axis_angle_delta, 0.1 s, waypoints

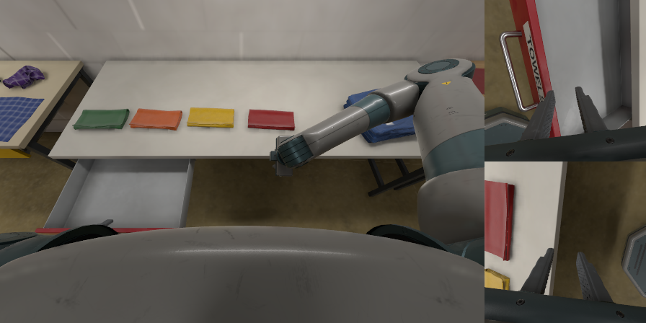R 451 -138 932, 41 -1 -91, -91 2 -41, 42. L 197 519 844, 58 1 -82, 82 -1 58, 38. Base. Head 0 62. Camera 118 2 1547, 47 0 -88, 0 -100 0

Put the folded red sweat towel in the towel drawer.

right position: 0.8 -0.4 0.0
left position: 7.0 -4.0 2.0; rotation: -0.10 0.99 -0.08 5.7; gripper: 4.1
base: -0.1 0.0 0.0
head: -0.2 -0.4
